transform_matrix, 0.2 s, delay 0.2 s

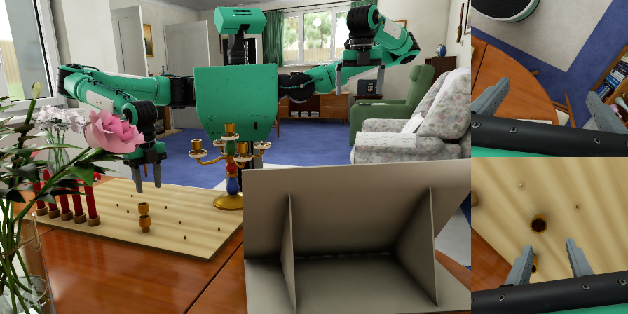R 563 -220 113, 0 0 -100, -72 69 0, 46. L 352 406 344, 0 0 -100, 0 100 0, 110. Base. Camera 1427 134 427, -96 -11 -26, -10 99 -5
right matrix: -0.691 -0.722 -0.003 0.563 -0.722 0.691 -0.001 -0.220 0.003 0.002 -1.000 0.113; gripper: 0.046
left matrix: -1.000 0.000 -0.002 0.352 0.000 1.000 -0.002 0.406 0.002 -0.002 -1.000 0.344; gripper: 0.110
base: 0.000 0.000 0.000

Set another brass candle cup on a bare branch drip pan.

right matrix: -0.554 -0.833 -0.002 0.564 -0.833 0.554 -0.003 -0.242 0.003 0.000 -1.000 0.093
